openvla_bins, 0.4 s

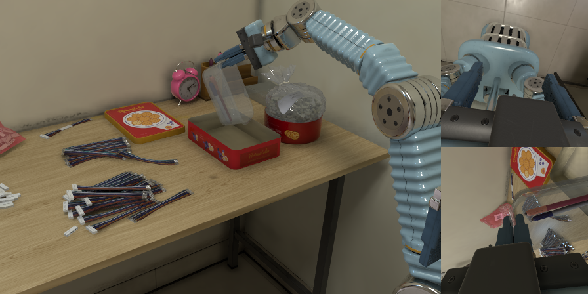R 4 -201 1135, -81 29 50, 45 86 23, 6. L 264 137 498, -3 89 46, -57 -39 73, 94. Camera 566, 3 -89 -46

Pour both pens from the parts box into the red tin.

126 115 154 140 160 173 0 128 128 128 128 128 128 255
